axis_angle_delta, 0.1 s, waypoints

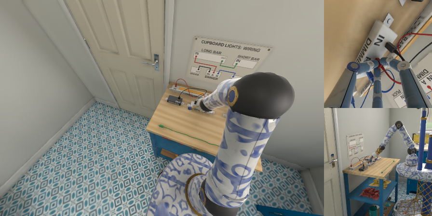R 567 89 48, 64 -1 -77, 77 3 64, 9, tips 0 -7 143, 14 6 146, -14 6 146. Base. Camera 9 179 661, 55 22 -80, 37 -93 0

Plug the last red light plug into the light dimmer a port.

position: -3.2 0.9 3.4; gripper: 2.8; thumb: 0.0 -1.3 0.2; index: 0.6 0.5 0.0; middle: -0.7 0.6 0.0
base: 0.0 0.0 0.0
